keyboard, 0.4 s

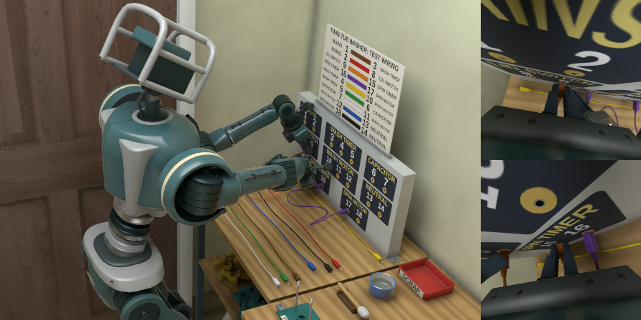R 294 1105 1852, 33 62 71, 30 64 -70, 11. L 276 1018 1890, 46 86 21, 40 1 -92, 11. Base. Camera 1149, 2 49 87, 100 -5 0

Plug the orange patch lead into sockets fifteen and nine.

R> z15 L> d1 z15
